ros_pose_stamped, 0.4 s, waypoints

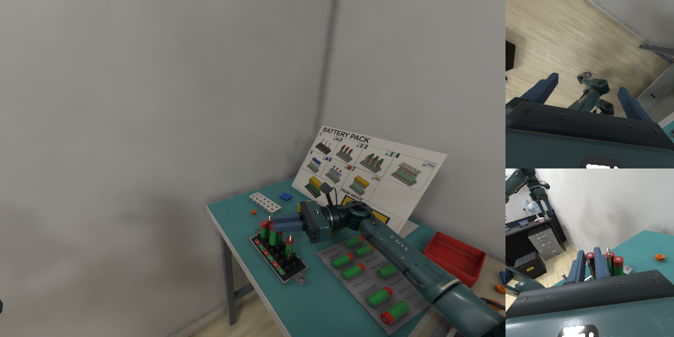R 520 57 100, -26 96 -12, 97 26 0, 17. L 141 469 140, 0 0 -100, 87 -50 0, 110. Base. Head 14 25. Camera 119 22 446, 88 22 -42, 24 -97 0
right_pose: {position: {x: 0.5201, y: 0.0570, z: 0.1002}, orientation: {x: -0.457, y: -0.594, z: -0.402, w: 0.525}}
right_gripper: {position: 0.0169}
left_pose: {position: {x: 0.1409, y: 0.4686, z: 0.1405}, orientation: {x: -0.866, y: -0.500, z: 0.001, w: 0.001}}
left_gripper: {position: 0.1100}
base: {forward: 0.0000, left: 0.0000, turn_left: 0.000}
head: {pan: 0.245, tilt: 0.433}

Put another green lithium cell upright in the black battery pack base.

right_pose: {position: {x: 0.5212, y: 0.0570, z: 0.0834}, orientation: {x: -0.458, y: -0.595, z: -0.402, w: 0.524}}
right_gripper: {position: 0.0089}
base: {forward: 0.0001, left: 0.0001, turn_left: 0.000}
